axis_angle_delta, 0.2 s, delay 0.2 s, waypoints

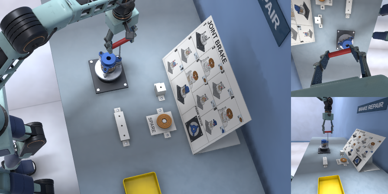R 528 175 1040, 1 0 -100, -94 -33 -1, 78. Base. Camera 278 -641 2384, 19 39 -90, 96 -25 9

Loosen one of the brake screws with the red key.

position: 0.0 0.0 -0.1; rotation: 0.00 0.00 1.00 55.0; gripper: 6.8
base: 0.0 0.0 0.0
